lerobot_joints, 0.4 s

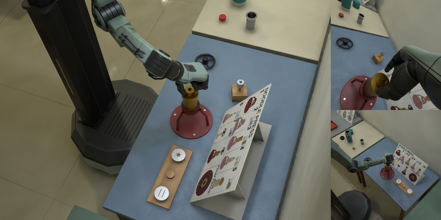R joints 32 15 90 37 -97 -74, 555 -153 222, 0 0 -100, 66 75 0, 32, tips 17 20 148, 19 89 150, 8 52 89, -13 49 80. Torso joints 827. Base. Camera 903 -929 1388, -29 47 -84, 91 41 -8
{"j1.pos": 32.2, "j2.pos": 15.3, "j3.pos": 89.8, "j4.pos": 36.8, "j5.pos": -96.9, "j6.pos": -73.7, "grip.pos": 27, "thumb_x.pos": 16.7, "thumb_y.pos": 19.8, "thumb_z.pos": 148.3, "index_x.pos": 19.3, "index_y.pos": 89.0, "index_z.pos": 150.1, "middle_x.pos": 8.0, "middle_y.pos": 51.9, "middle_z.pos": 89.0, "ring_x.pos": -13.3, "ring_y.pos": 48.6, "ring_z.pos": 79.8, "t1.pos": 827.4, "forward.pos": 0.0, "left.pos": 0.0, "turn_left.pos": 0.0}

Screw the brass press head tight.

{"j1.pos": 28.5, "j2.pos": 13.8, "j3.pos": 91.6, "j4.pos": 36.2, "j5.pos": -95.0, "j6.pos": -70.7, "grip.pos": 22, "thumb_x.pos": 21.0, "thumb_y.pos": 25.4, "thumb_z.pos": 148.7, "index_x.pos": 19.0, "index_y.pos": 88.4, "index_z.pos": 150.0, "middle_x.pos": 7.9, "middle_y.pos": 52.1, "middle_z.pos": 89.3, "ring_x.pos": -13.3, "ring_y.pos": 48.6, "ring_z.pos": 79.9, "t1.pos": 827.3, "forward.pos": 0.0, "left.pos": 0.0, "turn_left.pos": 0.0}
